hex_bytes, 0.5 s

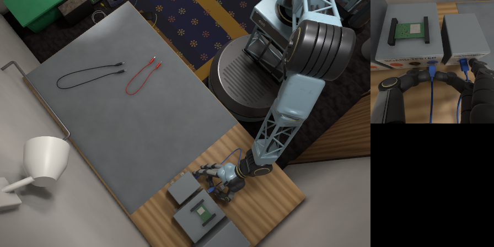R 122 1157 -54, -53 76 -38, -56 3 83, 9, tips 0 -17 159, 30 95 176, 0 15 161, -30 97 176. Camera 1207, 0 98 20, 100 0 0

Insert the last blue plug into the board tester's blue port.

8507F081F800800800FFF8008177F28008008008007F37FD800800800
